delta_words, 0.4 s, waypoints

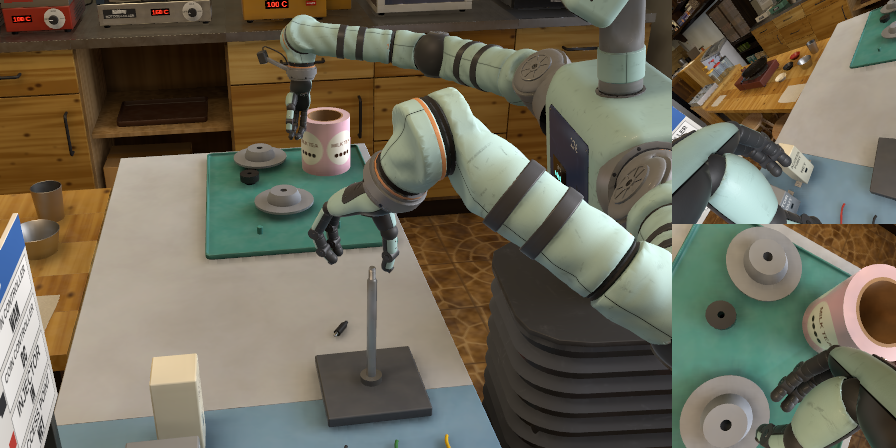R -104 624 1633, -20 72 -66, 22 69 69, 22, tips 12 22 104, 18 56 106, 3 57 105. L 22 438 763, 9 98 15, 89 -1 -46, 50, tips 13 -8 105, 18 -71 105, 4 -70 105. Base. Camera 776, -1 46 89, 100 1 0

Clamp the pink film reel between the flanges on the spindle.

R right 1 down 35 tipleft 1 open 1t500500501i500500500m500500500 L right 2 down 36 away 1 tipaway 0 open 1t500500500i500500500 B500500500
